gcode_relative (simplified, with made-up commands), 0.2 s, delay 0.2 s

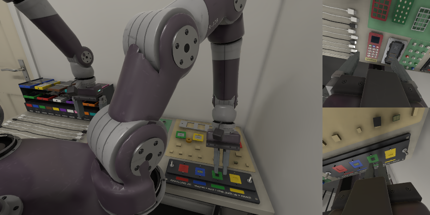R 262 -397 49, -35 -6 -94, -10 -99 10, 15. L 332 92 143, 0 0 -100, 0 -100 0, 94. Base. Camera -127 -286 438, 88 19 -44, 22 -98 1

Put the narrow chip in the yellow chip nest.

T1 G91 G1 X16.2 Y-17.1 Z0.1 A-0.1 B-6.9 C-16.5 S14.6
